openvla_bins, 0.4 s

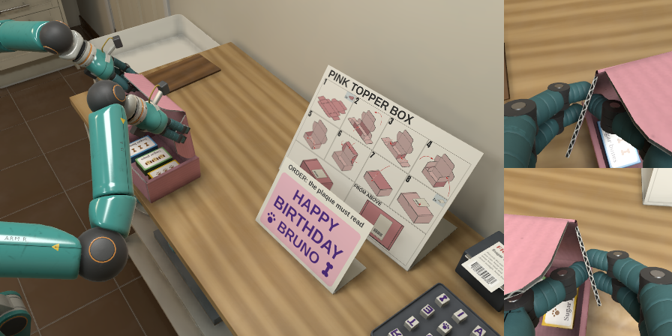R -171 -87 1144, 47 20 86, 74 46 -50, 0, tips 0 -7 144, 12 5 145, -12 10 146. L -301 -215 1278, 62 35 71, 36 67 -65, 0, tips 0 7 143, 12 -4 145, -12 -10 146. Base. Camera 912, 0 -72 -69

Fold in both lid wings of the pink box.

111 139 133 160 184 143 0 128 128 128 128 126 127 128 130 129 118 147 125 141 120 63 0 128 128 128 128 128 128 128 127 128 128 128 128
